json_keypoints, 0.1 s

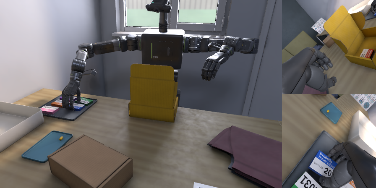R 595 -401 820, 0 0 -100, 100 -4 0, 51, tips 15 14 124, 21 80 125, 4 79 125, -13 78 122, -27 91 109. L 494 282 1003, 27 -20 -94, -75 57 -34, 26, tips 15 -27 124, 21 -67 125, 4 -68 125, -12 -68 122, -28 -70 109. Base. Camera 1480 177 1321, -89 -21 -40, -23 97 0
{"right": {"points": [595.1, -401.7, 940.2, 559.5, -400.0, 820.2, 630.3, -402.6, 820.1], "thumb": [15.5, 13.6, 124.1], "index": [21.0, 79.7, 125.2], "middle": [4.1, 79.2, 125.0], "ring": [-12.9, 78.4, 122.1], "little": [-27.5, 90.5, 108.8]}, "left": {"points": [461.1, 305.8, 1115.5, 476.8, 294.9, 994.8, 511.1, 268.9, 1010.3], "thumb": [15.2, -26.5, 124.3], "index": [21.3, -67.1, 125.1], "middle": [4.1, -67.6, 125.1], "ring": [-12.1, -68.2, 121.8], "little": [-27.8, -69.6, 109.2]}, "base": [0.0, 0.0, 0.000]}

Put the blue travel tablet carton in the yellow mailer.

{"right": {"points": [595.1, -401.7, 940.2, 567.1, -400.2, 820.3, 622.7, -402.2, 820.2], "thumb": [15.1, 21.7, 123.3], "index": [21.0, 74.8, 125.0], "middle": [4.1, 75.2, 125.1], "ring": [-12.8, 77.1, 122.0], "little": [-27.3, 90.7, 108.9]}, "left": {"points": [461.0, 305.9, 1115.5, 476.5, 295.1, 994.8, 511.2, 268.8, 1010.5], "thumb": [15.2, -26.9, 124.2], "index": [21.2, -67.4, 125.6], "middle": [4.3, -67.0, 125.2], "ring": [-12.0, -68.4, 121.8], "little": [-27.8, -69.4, 109.2]}, "base": [0.1, -0.2, 0.000]}
